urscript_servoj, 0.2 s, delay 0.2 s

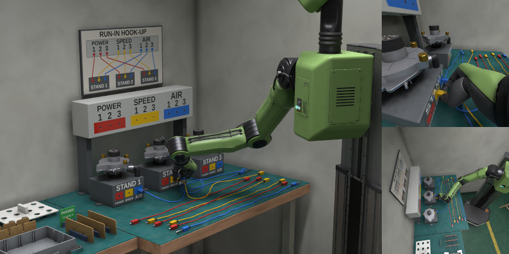R joints 2 45 79 -98 155, 349 -619 49, 28 -47 -83, -88 -48 -3, 0, tips 13 38 123, 16 59 125, 7 45 63, -11 43 55. Torso joints 713. Base. Camera 863 1562 733, -25 -95 -21, -97 25 -1
servoj([0.0335, 0.7780, 1.3740, -1.7082, 2.7003])
rq_move(255)
set_thumb([0.013, 0.038, 0.123])
set_index([0.016, 0.059, 0.125])
set_middle([0.007, 0.045, 0.063])
set_ring([-0.011, 0.043, 0.055])
set_torso([0.713])
set_base([0.000, 0.000, 0.0000])

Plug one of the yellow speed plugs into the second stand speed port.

servoj([0.0511, 0.7789, 1.3434, -1.6648, 2.6886])
set_thumb([0.020, 0.072, 0.105])
set_index([0.024, 0.023, 0.104])
set_base([0.000, 0.000, 0.0001])
